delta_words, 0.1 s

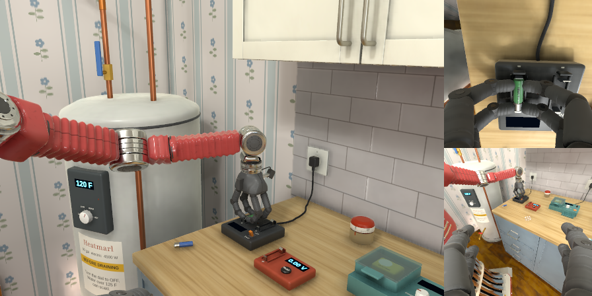R -134 186 235, 23 40 89, 96 3 -26, 126, tips 18 -74 147, 18 74 147, -18 74 147, -18 -74 147. L 80 487 990, 0 100 0, 61 0 -80, 9, tips 18 13 130, 18 -12 130, -18 -12 130, -18 13 130. Camera 519, 0 27 96, 100 1 0

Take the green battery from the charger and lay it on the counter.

R right 0 L down 2 away 1 tipaway 0 close 9t500495497i500507496m500506496r500492496
